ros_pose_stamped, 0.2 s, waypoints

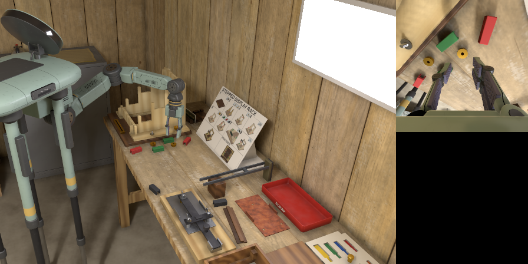R 544 -437 83, -14 -2 -99, 20 -98 -1, 46. Base. Camera -982 -1281 1051, 80 37 -48, 44 -90 4
pose: {position: {x: 0.5439, y: -0.4371, z: 0.0832}, orientation: {x: 0.992, y: 0.101, z: -0.071, w: 0.004}}
gripper: {position: 0.0458}
base: {forward: 0.0000, left: 0.0000, turn_left: 0.000}

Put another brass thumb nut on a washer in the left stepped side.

pose: {position: {x: 0.5458, y: -0.4389, z: 0.0773}, orientation: {x: 0.992, y: 0.101, z: -0.070, w: 0.007}}
